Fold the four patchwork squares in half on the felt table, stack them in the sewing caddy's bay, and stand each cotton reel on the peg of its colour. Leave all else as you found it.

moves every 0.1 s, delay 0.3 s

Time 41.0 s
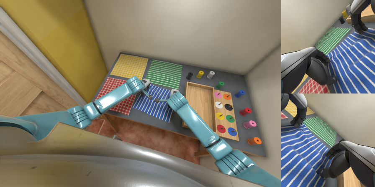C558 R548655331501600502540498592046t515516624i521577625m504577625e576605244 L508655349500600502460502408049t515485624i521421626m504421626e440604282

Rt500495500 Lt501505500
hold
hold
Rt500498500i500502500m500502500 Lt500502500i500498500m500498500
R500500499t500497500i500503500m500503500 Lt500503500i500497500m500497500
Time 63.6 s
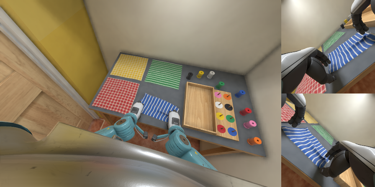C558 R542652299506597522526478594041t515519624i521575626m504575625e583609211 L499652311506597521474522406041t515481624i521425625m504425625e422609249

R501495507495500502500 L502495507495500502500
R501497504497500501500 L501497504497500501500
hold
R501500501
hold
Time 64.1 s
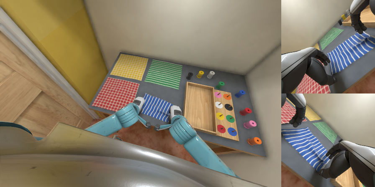C558 R542647302502600506527494596049t515515624i521579626m504579625e582609219 L500647313502600506473506404050t515485624i521421625m504421625e427610256

hold
R501508501500502500500t500501500i500499500m500499500 L503508505500502500500t500499500
R502515502499505500500t500503500i500497500m500497500 L505516509499504500500t501494500i500503500m500502500
R503520503499506500500t501506499i500496499m500498499 L506520511499505500500t500497500i500502500
R503520503499505500500t500502500m500498500 L506520511499505500500t501494500i500503500
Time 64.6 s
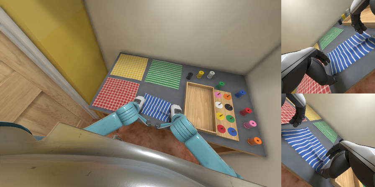C558 R542647302501600505527495596049t515515624i521579626m504579625e582609220 L501647314501600505473505404050t515486624i521421625m504421625e427610256

R502519502500504500500t500504500i500497500m500498500 L505519508500505500500t501486498i500509499m500505499
R501516502500503501500t500508499i500494499m500496499 L503516506500504500500t500498500i500501500m500501500e500498508
R501513501t500499500i500501500m500499500 L501513503t499504500m500501500e499498505
R501510500500501500500t500497500 L501509501t499508501i500497501
R500508499 L501507500
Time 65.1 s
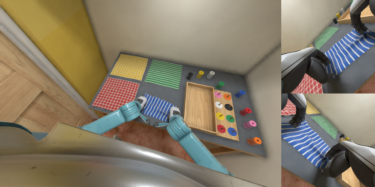C558 R544657304502600503535496593040t515520624i521574625m504576625e579610220 L503657319501600503464504407034t516475623i521427625m504424625e429610260

R500505499 L500505500
R500503500
hold
hold
Rt500502500i500498500m500498500 Lt500498500i500502500m500502500
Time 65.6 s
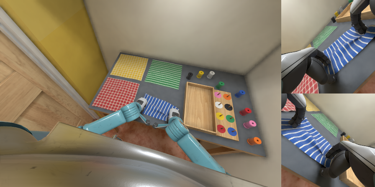C558 R544661304501600503537496593041t515518624i521575625m504575625e578610220 L504661320501600503463503407042t515482624i521425626m504424625e429609262

Rt500504500i500499500m500499500 Lt500495500i500504500m500501500
Rt501511498i500494499m500496499 Lt501490499i500507499m500503500
Rt502520496i500489498m500494498 Lt500499500i500500499m500501500
Ri500489498m500494498 Lt500500501i501500500m500502500
Rt501514497i499490498m500494499 Lt500503500i500498500m500502500
Rt500508498i499493499m500495500 Lt500499500i500502500
Rt500504500m500496500 Lt500497500i500501500
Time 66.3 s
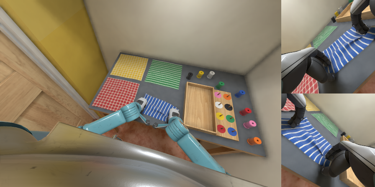C558 R544662304501600503537496593028t516528623i521570624m504571624e578610220 L504661320501600503463503407032t516475624i521430625m504427625e429609262

Rt499498502i500500501m500497501 Lt501489498i500506499m500502499
Rt499495503i501502502m500499501 Lt501480495i500512497m500506498
Rt499495502 Lt502472490i499518495m500510497
Rt499494502i500503501 Lt502475490i499517495m500510498
Rt499492502i500504501m500502501 Lt499515504i500492503m500499502
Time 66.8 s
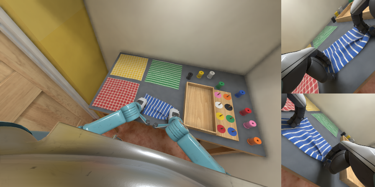C558 R544662304501600503537496593006t517541620i520559623m504564624e578610220 L504661320501600503463503407029t516474624i521430625m504429625e429609262

Rt500491502i500506501m500504501
Rt500493501 Lt499520506
Rt500493501
hold
Rt500495501
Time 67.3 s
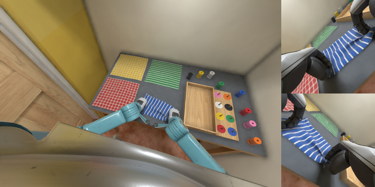C558 R544661304501600504537496593018t515532624i521565625m504565625e578610220 L504661320501600503463503407014t516465622i521437625m504435625e429609262

Rt500499500i500498500m500498500 Lt500499500i500502500m500502500
Rt500505499i500497499m500498499 Lt500494499i500503499
Rt501511498i500494499m500497499 Lt501487497i500507498m500503499
Rt501516496i500492498m500496499 Lt502482495i500510497m500504498
Rt501516495i500491497m500495498 Lt502483495i500510497m500505498
Rt502519493i499488496m500493498 Lt502483493i499511496m500506497
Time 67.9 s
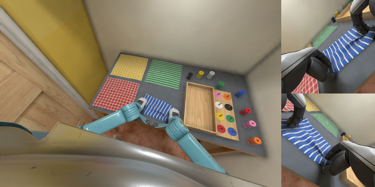C558 R544661304501600503537496593023t515527624i521566625m504566625e578610220 L504661320501600503463503407023t515472624i521434625m504434625e429609262

Rt501511496i499492497 Lt498513504i500494503m500499502
Rt501506498i500494498m500497499
Rt501501500i500496499m500499500
Rt501498501i500498500m500500501
Rt500496502i500499501m500501501
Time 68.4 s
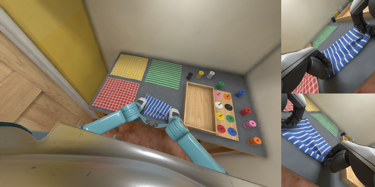C558 R544661304501600504537496593000t515545620i520559623m504559623e578610220 L504661320501600503463503407003t516459621i521441624m504439624e429609262

Rt500495502i500500501m500501501
hold
Lt500501501
Rt500498501i500501500
Rt500497501i500502500
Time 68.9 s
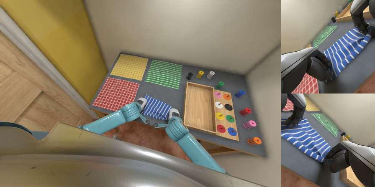C558 R544661304501600503537496593003t515540622i521558624m504560624e578610220 L504661320501600503463503407017t515469624i521437626m504437625e429609262

Rt500501500i500499500m500499500 L500499500
Rt501503499 L500496500t501502500
Rt501510497i500494498m500497499 L500493500t501503500i500498500m500498500
Rt502517493i499489496m500494498 L500493499t500502500
Rt503526487i499483492m500491496 L500494498t500504500i500496500m500495500
Rt504526486i499481491m501491496 L500496498500499500500
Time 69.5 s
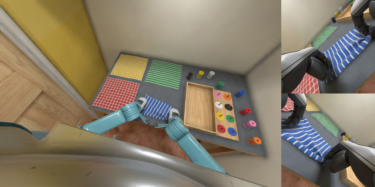C558 R544662304501600503537496593004t515539623i521558624m504560624e578610220 L504660320501600503463503407018t515470625i521437626m504437625e429609262

Rt504526486m501491496 L500498498t500504500i500496500m500496500
Ri499480491 L500499497t500504500i500496500m500496500
Rt504526486 L500500497501499500500i500496500
Ri498479491m500491496 L500501498t500505500i500495500m500495500
R500501500t504527486i499479490 L501502498m500497500
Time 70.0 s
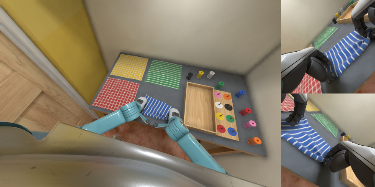C558 R544661304501600504537496593000t516544621i521557624m505556624e578610220 L503658319501600503464504407028t515475625i521432626m504431625e428609261

R500500500m500490496 L500503498t500506500i500494500m500495500
R500499500i498478490 L500504499t500503500i500497500m500497500
R500499500t505527485 L500505500t500505500i500496500m500495500
R500498500t505528485 L500506500m500497500
R500498500i500477489m501490495 L500506500
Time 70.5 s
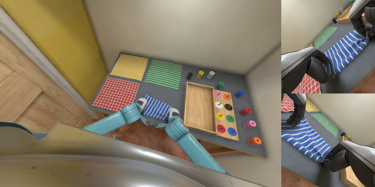C558 R544661304501600504537496593000t514544622i519557625m504555624e578610220 L504659317501600504465504406041t515481625i521425626m504425626e429610260

R500497500 L500505500
R500497500 L500504500
R500497500t504529484 L500504500t500498500i500501500m500502500
R500498500
R500498500 Lm500501500
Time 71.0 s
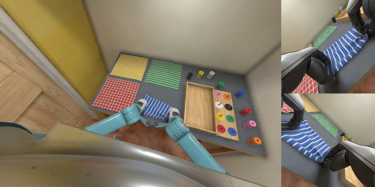C558 R544660304501600503537496593000t515544622i521557625m505555624e578610220 L504661318501600504465504406048t515485625i521422626m504422626e429610259

R501498500 L499504500501500499500t501490499i500506499m500502499
R501498500 Lt502481497i500511498m500505499
Lt504468492i500518496m500509497
Lt503471492i499516496m500510498
Lt502478493i499514496m500510498
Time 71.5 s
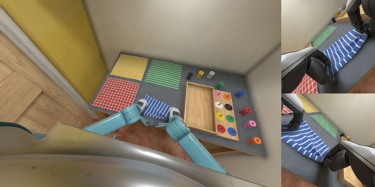C558 R544658304501600504537496593000t516544622i521557625m505555624e578610220 L504661318502600504465505406044t514484624i521426625m504424625e429610260

Lt500494499i500506499
L499500499501500500500t500502502i500503500m500504500
Lt499504503i500502501m500502501
Lt499506503i500501501
Lt499505502i500500501
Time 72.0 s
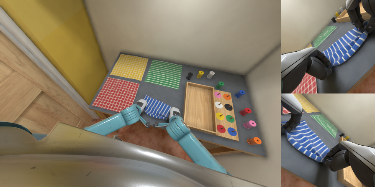C558 R544658304501600503537496593000t516544622i521557625m505555624e578610220 L504662318502600505465505406002t517455619i521440622m504436623e429610259

Lt499505502i500499501m500501501
Lt500504502i500498501
Lt500504502
Lt500504501
hold
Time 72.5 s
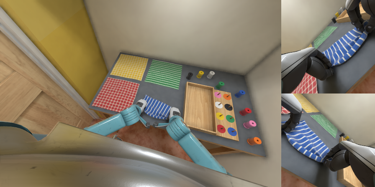C558 R544658304501600503537496593000t516544622i521557625m505555624e578610220 L504662318502600506465506407008t516462622i520441624m504437624e428610259

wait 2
L500501500499500501500t499503502i501499501m500502501
Lt500501500m500501500
Lt501491497i500506498m500504498
Lt501485495i499510497m500506498
Lt502482494i499512496m500507498
